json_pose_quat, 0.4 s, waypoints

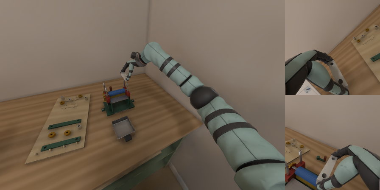R 676 -58 212, -12 49 -86, 97 25 1, 72, tips 14 -1 104, 20 84 106, 6 82 105. L 440 436 237, 8 3 -100, -94 -34 -9, 71, tips 13 3 105, 20 -81 105, 5 -81 105. Base. Camera 174 -21 475, 75 -22 -63, -24 -97 4
{"right": {"position": [0.676, -0.058, 0.212], "rotation": [0.205, -0.591, -0.763, -0.164], "gripper": 0.072, "thumb": [0.014, -0.001, 0.104], "index": [0.020, 0.084, 0.106], "middle": [0.006, 0.082, 0.105]}, "left": {"position": [0.440, 0.436, 0.237], "rotation": [0.036, -0.819, 0.572, -0.025], "gripper": 0.071, "thumb": [0.013, 0.003, 0.105], "index": [0.020, -0.081, 0.105], "middle": [0.005, -0.081, 0.105]}, "base": [0.000, 0.000, 0.000]}

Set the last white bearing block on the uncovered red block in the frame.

{"right": {"position": [0.675, -0.059, 0.196], "rotation": [0.207, -0.588, -0.764, -0.170], "gripper": 0.057, "thumb": [0.014, 0.019, 0.104], "index": [0.019, 0.077, 0.107], "middle": [0.006, 0.071, 0.105]}, "left": {"gripper": 0.056, "thumb": [0.013, -0.015, 0.106], "index": [0.020, -0.071, 0.106], "middle": [0.005, -0.072, 0.105]}, "base": [0.000, 0.000, -0.001]}
